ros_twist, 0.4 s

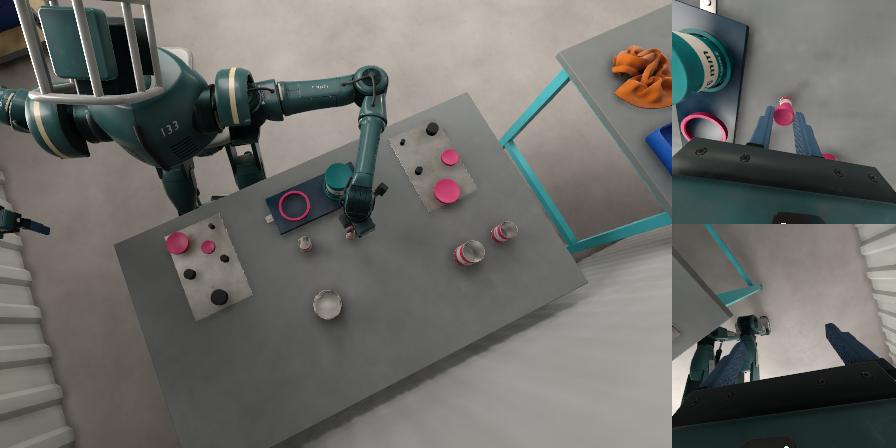R 281 -399 168, 0 0 -100, 0 -100 0, 110. L 320 481 104, -1 1 -100, 92 40 0, 28. Base. Camera 590 399 1146, -25 3 -97, 9 100 0

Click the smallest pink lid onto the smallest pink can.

right_twist: {linear: {x: 0.000, y: 0.000, z: 0.000}, angular: {x: 0.00, y: 0.00, z: 0.00}}
right_gripper: {position: 0.110}
left_twist: {linear: {x: 0.012, y: -0.009, z: -0.038}, angular: {x: 0.00, y: 0.00, z: 0.00}}
left_gripper: {position: 0.000}
cmd_vel: {linear: {x: 0.000, y: 0.000}, angular: {z: 0.000}}
